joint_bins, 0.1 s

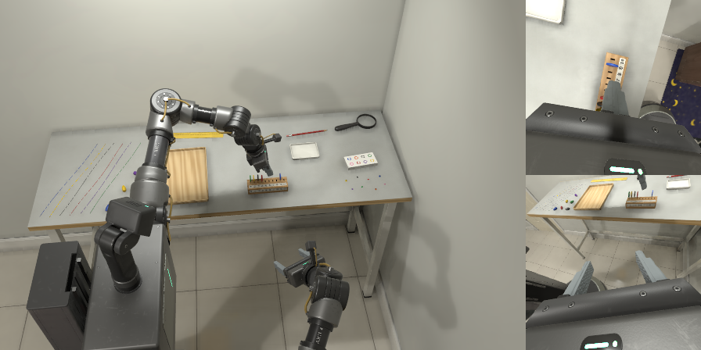R joints 85 5 -68 79 -63 27 -122, 478 154 176, -36 77 -53, 90 43 0, 76. L joints -13 109 3 105 -55 7 -66, 462 593 88, 36 0 -93, 1 -100 0, 0. Torso joints 600. Camera 328 -728 1519, 6 67 -74, 100 -9 -1

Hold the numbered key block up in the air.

128 128 128 128 128 128 128 176 127 128 129 127 129 128 128 93 128
